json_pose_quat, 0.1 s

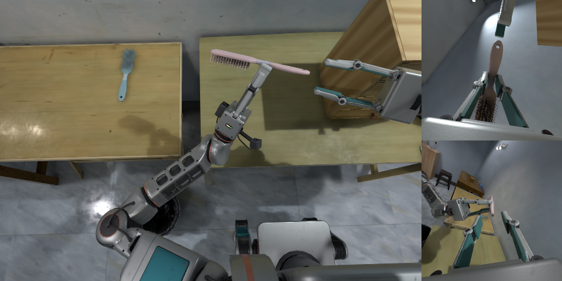R 567 78 1160, 37 92 -14, 69 -17 70, 50. L 608 210 1130, 55 -45 70, 61 -35 -71, 21. Camera 294 346 1649, 27 -1 -96, -3 -100 0
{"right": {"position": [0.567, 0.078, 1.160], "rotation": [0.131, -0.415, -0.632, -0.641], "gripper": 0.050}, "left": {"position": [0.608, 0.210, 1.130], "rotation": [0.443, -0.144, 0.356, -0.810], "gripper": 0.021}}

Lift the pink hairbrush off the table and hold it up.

{"right": {"rotation": [0.131, -0.415, -0.631, -0.642]}, "left": {"rotation": [0.444, -0.143, 0.356, -0.810], "gripper": 0.000}}
